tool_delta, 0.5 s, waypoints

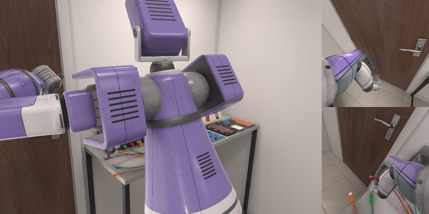R -233 524 996, -11 97 -21, -88 1 48, 0, tips 18 36 105, 19 54 108, 6 44 66, -10 41 58. L -438 295 793, 3 94 34, 100 0 -9, 12, tips 18 -28 106, 18 -66 108, 6 -44 74, -10 -40 66. Base. Camera 1428, 0 27 96, 100 -1 0

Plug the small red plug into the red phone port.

R533396529507500479501t501505498i501494497m500501498r500502497 L500500500500500500501t500500501i500500499m500500500r500500500 B500500500
